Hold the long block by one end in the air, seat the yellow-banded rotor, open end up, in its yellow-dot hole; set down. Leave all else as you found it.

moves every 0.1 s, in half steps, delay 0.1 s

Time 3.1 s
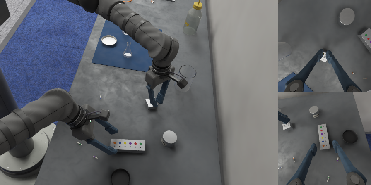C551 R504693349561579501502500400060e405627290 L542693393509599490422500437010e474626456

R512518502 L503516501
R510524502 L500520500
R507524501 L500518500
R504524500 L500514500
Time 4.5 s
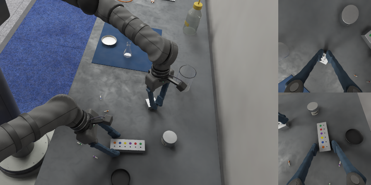C551 R506699349561579501502500400039e407630292 L542697393509599490422500437010e473628454

R500500500500500500461
L500500500500500500495
L500500500
hold
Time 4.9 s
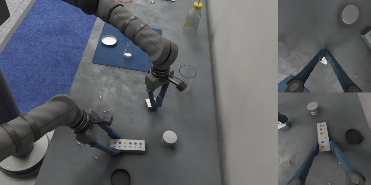C551 R506699349561579501502500400039e407630292 L542697393509599490422500437002e473628455

hold
R500494500 L500496500
R500486500 L500490500
R501472502500498500500 L500480500
R502456510499494498500 L500468500
R505444528499488498500 L497452497500502500500
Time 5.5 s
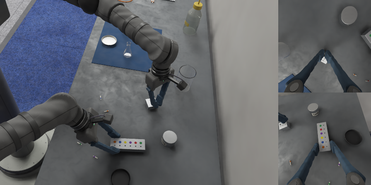C551 R506696350561579502503500400039e407628292 L542694393509599490422500437002e474627455

R508434551499484498500 L490436491498504501500
R511442573502482499500 L475420478498506501500
R514454590502480499500 L458410463499508503500
R514472590500478500500 L438416446501508502500e504460498
